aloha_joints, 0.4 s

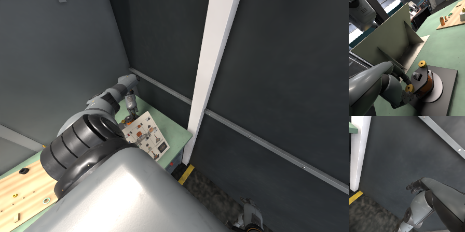R joints -47 16 -28 123 -22 -39 30, 293 -197 834, 1 1 -100, 100 0 1, 96, tips 17 -13 122, 29 106 123, 6 107 125, -18 107 121. L joints 19 60 -11 41 84 -111 -152, 327 617 900, -1 -6 -100, 50 86 -6, 7, tips 17 -30 123, 25 -62 124, 6 -45 63, -14 -43 57. Torso joints 794. Base. Head 40 52. Camera 108 49 1543, 48 40 -78, 64 -77 0
[0.324, 1.049, -0.197, 0.714, 1.471, -1.930, -2.659, 0.07, 0.017, -0.030, 0.123, 0.025, -0.062, 0.124, 0.006, -0.045, 0.063, -0.014, -0.043, 0.057, -0.818, 0.288, -0.482, 2.145, -0.381, -0.689, 0.515, 1.00, 0.017, -0.013, 0.122, 0.029, 0.106, 0.123, 0.006, 0.107, 0.125, -0.018, 0.107, 0.121, 0.794, 0.000, 0.000, 0.000, 0.698, 0.900]

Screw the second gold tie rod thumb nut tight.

[0.329, 1.047, -0.200, 0.707, 1.469, -1.929, -2.662, 0.12, 0.016, -0.027, 0.123, 0.025, -0.066, 0.125, 0.006, -0.045, 0.063, -0.013, -0.043, 0.057, -0.818, 0.288, -0.482, 2.145, -0.380, -0.689, 0.515, 1.00, 0.017, -0.013, 0.122, 0.029, 0.106, 0.124, 0.006, 0.107, 0.125, -0.018, 0.107, 0.121, 0.794, 0.000, 0.000, 0.000, 0.697, 0.900]
